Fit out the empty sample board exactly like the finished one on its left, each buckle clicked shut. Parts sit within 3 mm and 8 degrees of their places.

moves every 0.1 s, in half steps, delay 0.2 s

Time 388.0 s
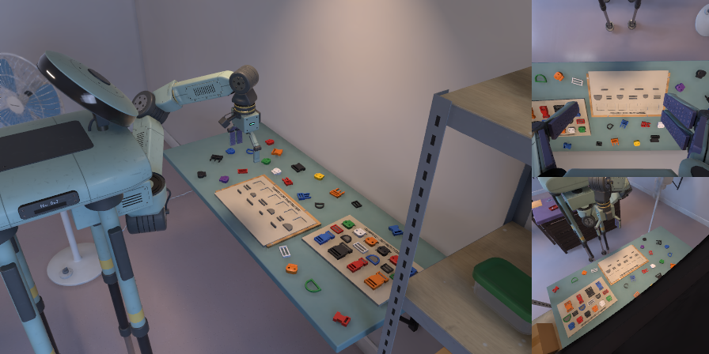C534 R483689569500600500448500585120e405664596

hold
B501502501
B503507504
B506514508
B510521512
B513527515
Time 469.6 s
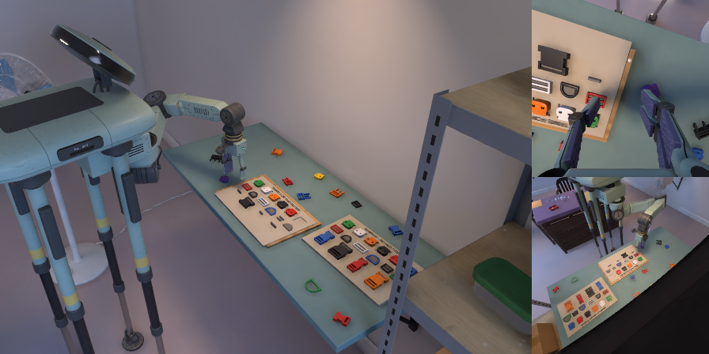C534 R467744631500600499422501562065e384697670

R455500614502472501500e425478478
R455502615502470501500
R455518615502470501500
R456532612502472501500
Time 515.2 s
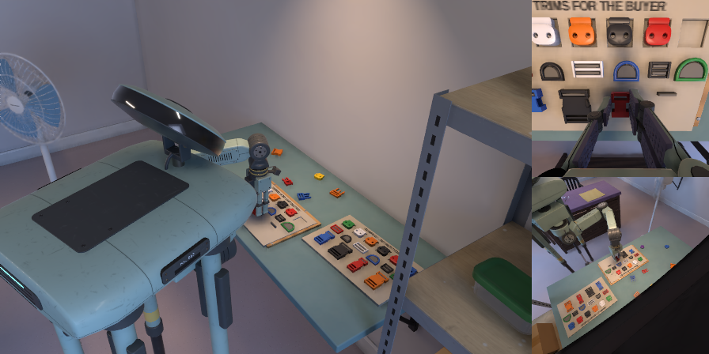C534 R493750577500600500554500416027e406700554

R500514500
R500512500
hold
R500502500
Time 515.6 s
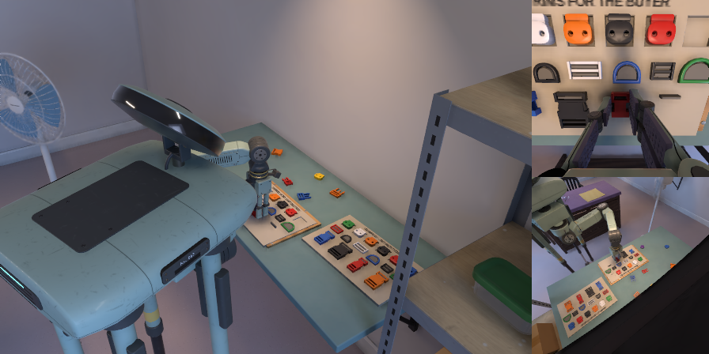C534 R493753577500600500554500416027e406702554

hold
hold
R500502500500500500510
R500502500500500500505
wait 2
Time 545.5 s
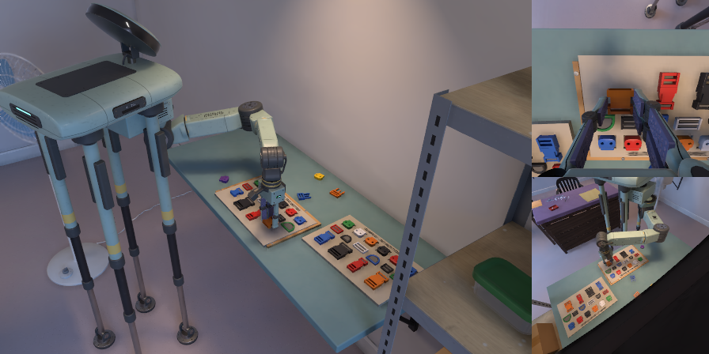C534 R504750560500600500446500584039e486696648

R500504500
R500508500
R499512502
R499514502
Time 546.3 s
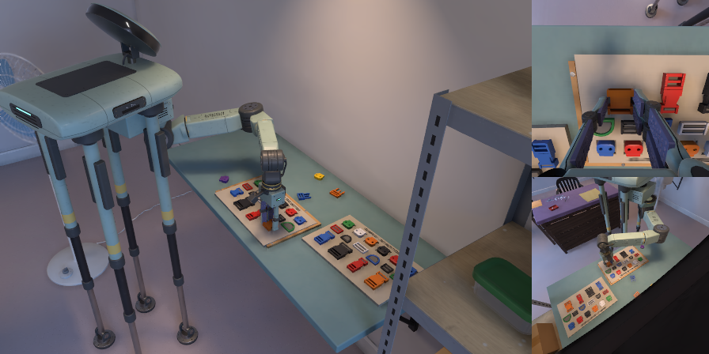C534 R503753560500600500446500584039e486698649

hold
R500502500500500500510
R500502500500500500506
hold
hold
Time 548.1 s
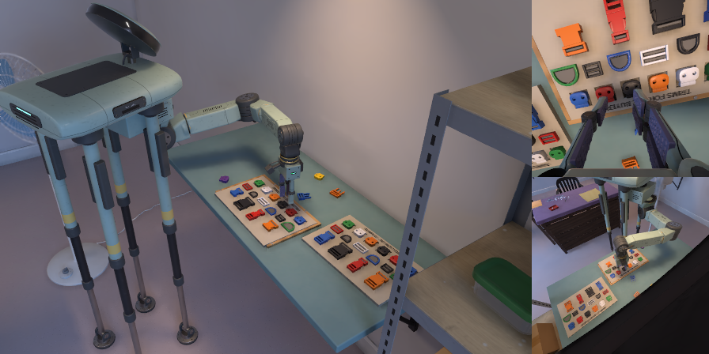C534 R522745593500600500472500596041e482697672

R533522557501514498500
R515510526
hold
hold
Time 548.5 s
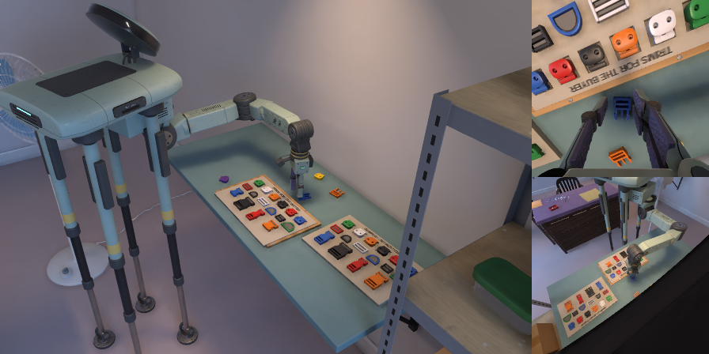C534 R530750606500600500483500598041e479701680

hold
hold
hold
hold
R498498499
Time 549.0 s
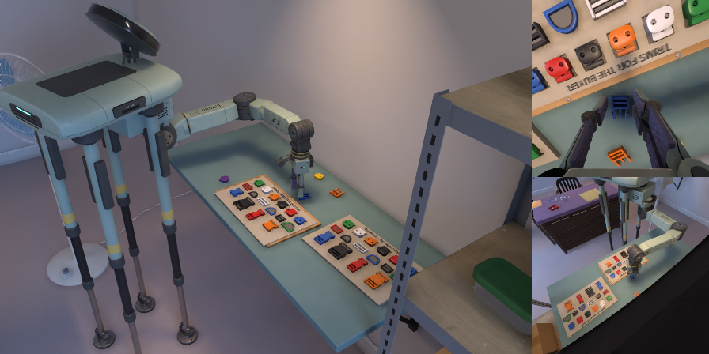C534 R530750606501600500482500598041e479701680

hold
R500500500
hold
R500504500
R500516500499502502500
R500528500
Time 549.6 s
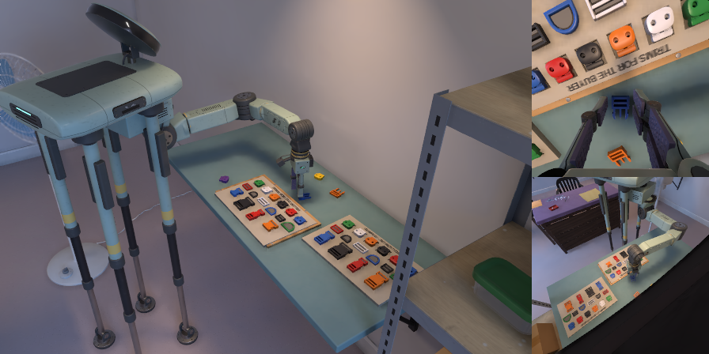C534 R530750606501600500482500598041e479701680

R500526500
R500516500
R500508500
R502506501500500500460
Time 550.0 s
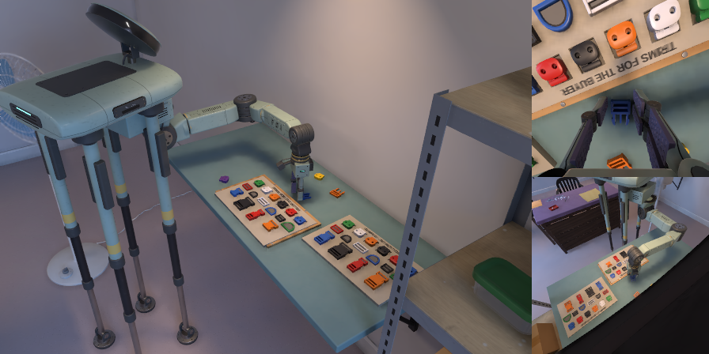C534 R530755606500600500483500599041e479703680

R502504501
R500502500
hold
hold
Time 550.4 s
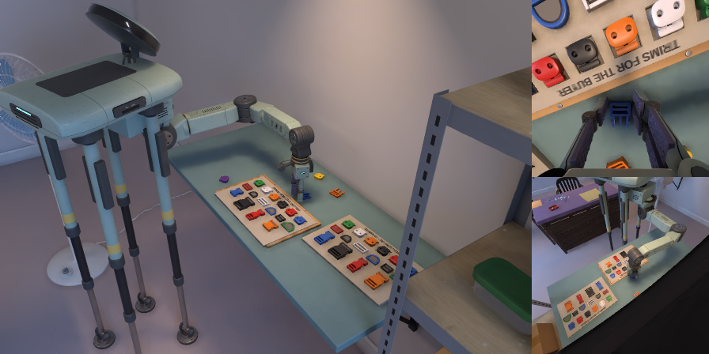C534 R530756606500600500483500599033e479704680

hold
hold
hold
R500486500
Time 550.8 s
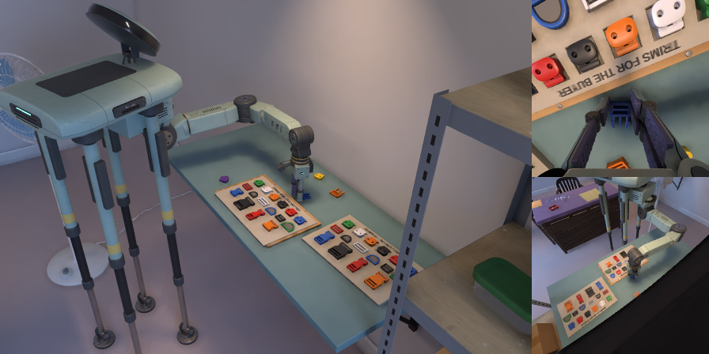C534 R530756606500600500483500599032e479704680

R496470498
R479464498500496500500
R456464497500492500500
R424462495502488501500
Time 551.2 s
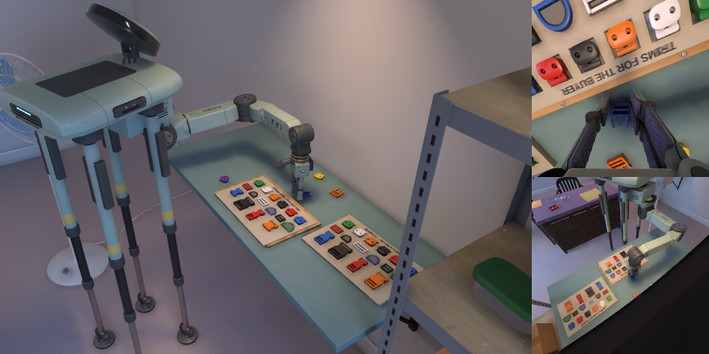C534 R529752605500600500483500599032e479701681

R397464492501484503500
R383478491499482502500
R383492491499482502500
R383500491499482502500e487498521
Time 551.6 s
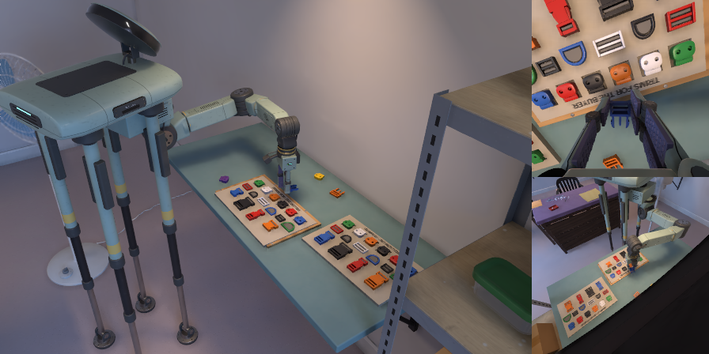C534 R511744604501600500473500596032e475696687

R385500491501482503500
R385502491500482504500
R385504490498482504500
R385516490499482502500
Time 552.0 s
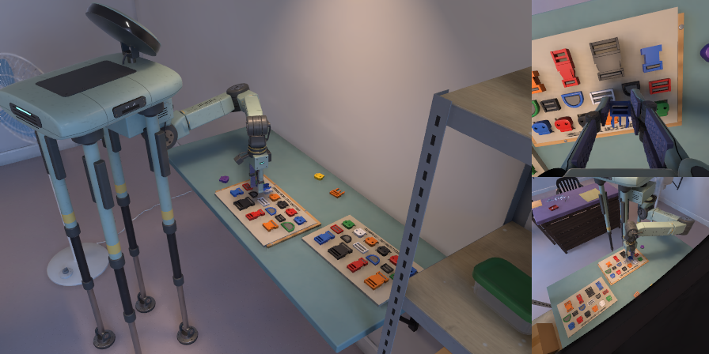C534 R486744602501600500460500592032e472694691

R387528490499482502500
R411528491499486502500
R441520495498490504500
R468510498
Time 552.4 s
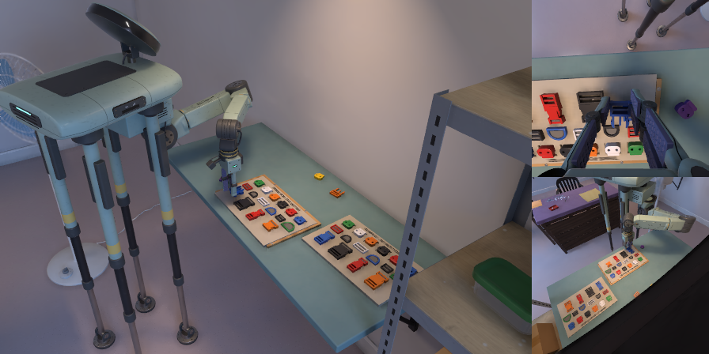C534 R462748600501600500449500586032e472692689

hold
hold
hold
R503508499501500498500
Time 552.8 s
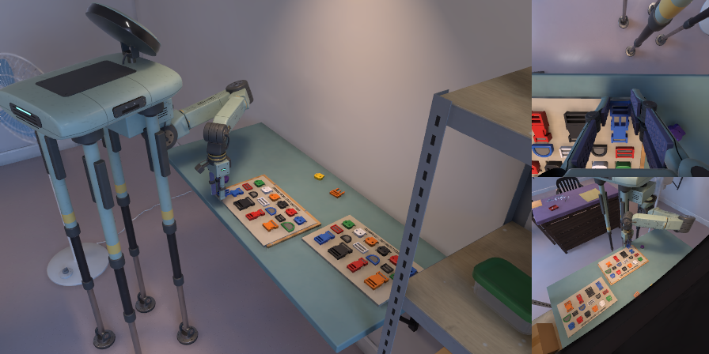C534 R456750600499600499446500584032e473692689

R503516499501498498500
R503518499
R501514498
R500508500
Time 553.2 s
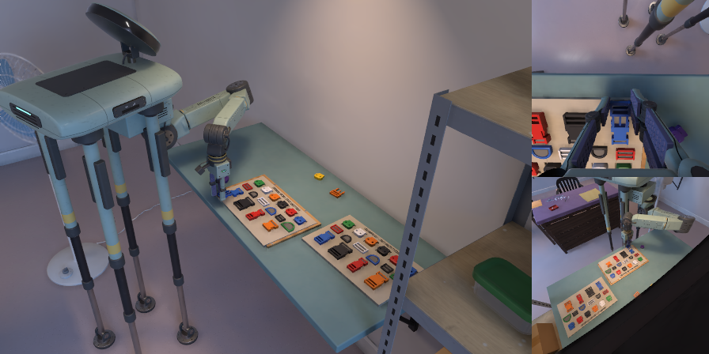C534 R457752600500600500445500584032e473692689

R504504502
R508500506
R514502508
R510502506
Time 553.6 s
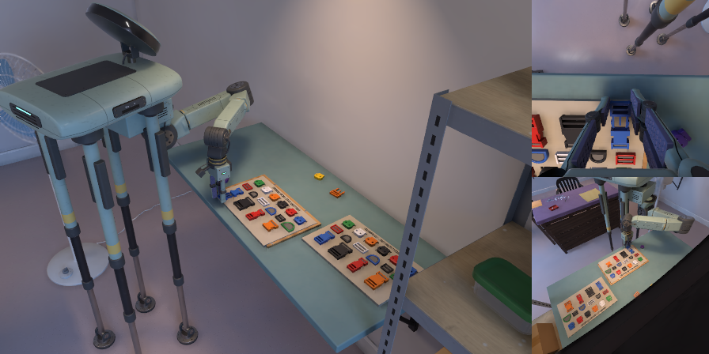C534 R457753600500600500445500584032e473693689

hold
hold
hold
R508502508
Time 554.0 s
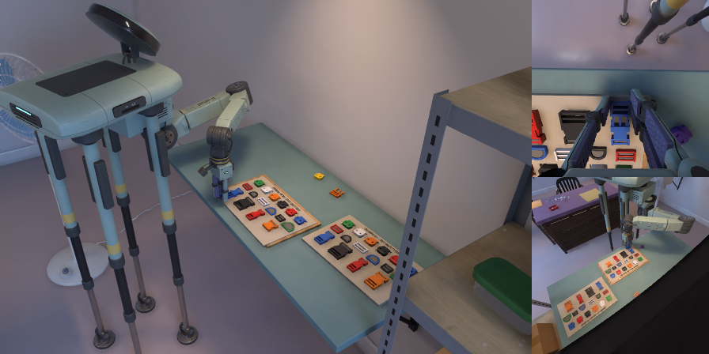C534 R459753601500600500445500584032e472693690

R516502513
R518502514
R519502512
R516502509
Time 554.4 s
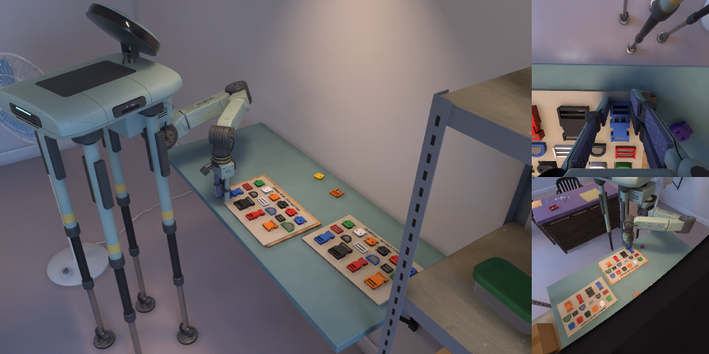C534 R461753603500600500445500584032e471694693

R510502506
hold
hold
R502502501
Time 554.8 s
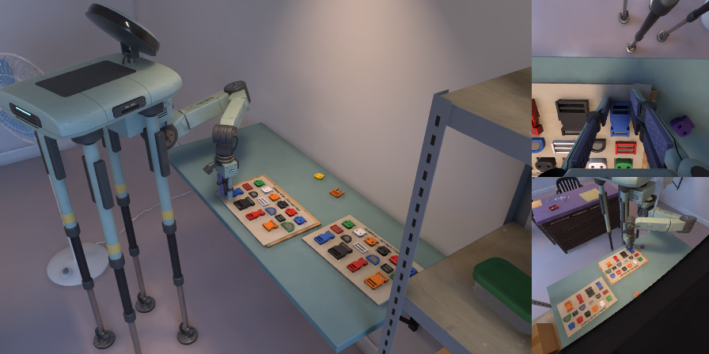C534 R463753604500600499445500584032e470695694

R498502499
R498502499
R498502499
hold
hold
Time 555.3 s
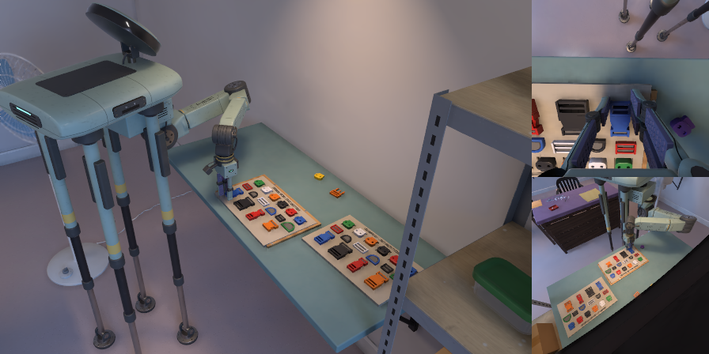C534 R463753604500600500445500584032e470694694

R498502499500500500510
R498502499500500500506
hold
hold
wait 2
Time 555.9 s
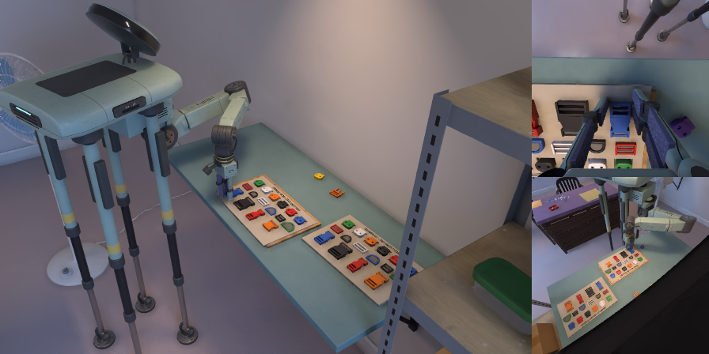C534 R462754603500600500445500584038e470694694

R500484500
R504468500500500500518
R522462500
R544466503502498501500
R580472505502496501500
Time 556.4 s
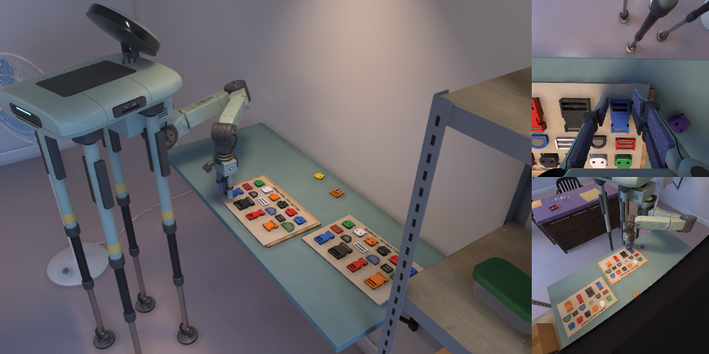C534 R463749603500600500445500584041e470692694

R604482504500496500500
R619492506500494500500
R621498506
R619500506501496498500
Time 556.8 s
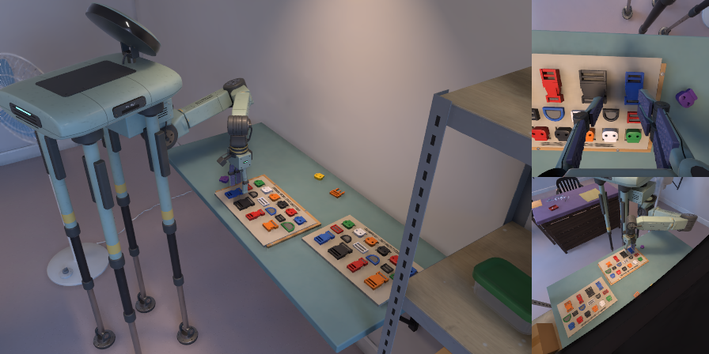C534 R482744604499600500443499582056e470692693

R619500506499494497500
R619502506499494497500
R621502506501494498500
R621500505501494498500
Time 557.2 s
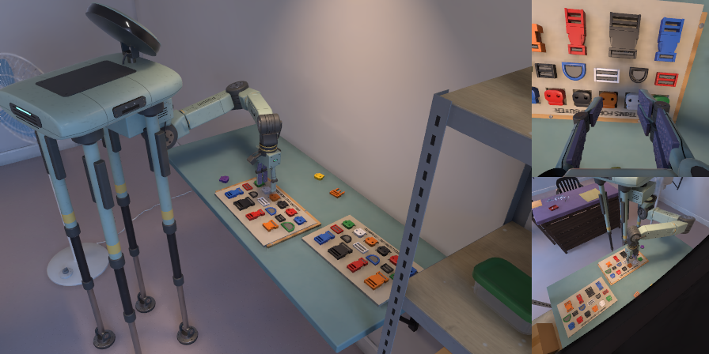C534 R507744606499600500440499580056e474694688

R620500504
R617504505500496496500
R621508506500494496500
R623520505501494498500
